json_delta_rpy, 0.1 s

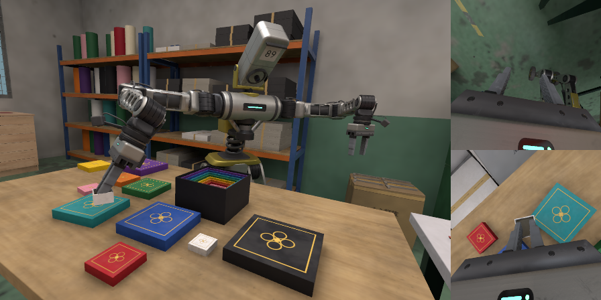R 432 -580 897, 9 -51 -86, -98 -17 0, 16. L 361 371 938, 0 0 -100, 1 -100 0, 61. Base. Camera 992 -525 1097, -90 40 -19, 40 92 5

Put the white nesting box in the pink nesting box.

{"right": {"position": {"x": -2.4, "y": 22.8, "z": 7.2}, "rotation": {"roll": -0.1, "pitch": 0.1, "yaw": 2.2}, "grip": 0.18}}
